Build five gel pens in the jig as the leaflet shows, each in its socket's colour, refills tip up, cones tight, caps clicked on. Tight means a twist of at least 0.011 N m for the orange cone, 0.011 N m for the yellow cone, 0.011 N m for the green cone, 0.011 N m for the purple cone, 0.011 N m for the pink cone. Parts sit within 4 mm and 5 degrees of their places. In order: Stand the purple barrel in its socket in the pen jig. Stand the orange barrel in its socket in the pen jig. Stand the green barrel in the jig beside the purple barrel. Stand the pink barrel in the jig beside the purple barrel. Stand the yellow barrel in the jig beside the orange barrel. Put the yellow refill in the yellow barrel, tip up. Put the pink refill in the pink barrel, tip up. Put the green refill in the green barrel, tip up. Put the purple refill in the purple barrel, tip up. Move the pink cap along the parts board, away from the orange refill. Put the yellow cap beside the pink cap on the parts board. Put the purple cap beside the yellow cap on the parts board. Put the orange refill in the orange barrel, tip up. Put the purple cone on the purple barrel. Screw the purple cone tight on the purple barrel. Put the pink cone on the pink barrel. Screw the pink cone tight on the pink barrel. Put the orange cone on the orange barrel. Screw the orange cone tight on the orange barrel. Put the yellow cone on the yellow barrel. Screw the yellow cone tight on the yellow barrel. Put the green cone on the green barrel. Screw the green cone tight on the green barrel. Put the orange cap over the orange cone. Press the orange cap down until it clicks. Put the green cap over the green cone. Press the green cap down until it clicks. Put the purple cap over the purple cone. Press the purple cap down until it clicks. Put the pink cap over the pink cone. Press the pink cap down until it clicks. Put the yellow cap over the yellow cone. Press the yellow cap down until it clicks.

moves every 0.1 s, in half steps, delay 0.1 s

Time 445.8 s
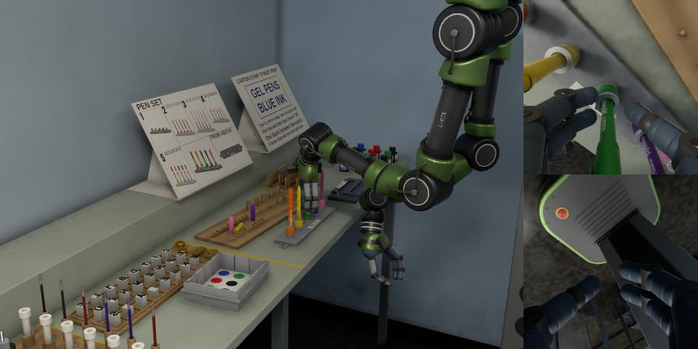C517 R596707642547587484577469556017t500482645i512516647m488516647e661624683 L535662671499600501476499597024t500521645i512480646m488480647e601622596

L501398499
L503376497
L503372497
L496376498500502500500
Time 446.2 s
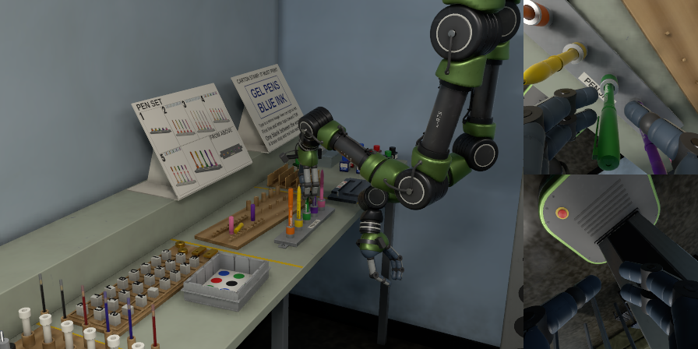C517 R595707642548586484577468556017t500482645i512516647m488516647e661624683 L535651671500600501476499597024t500521645i512480646m488480647e599621598

L483388502499508499500
L446424506499522499500
L409464513499536499500
L383506515499546501500
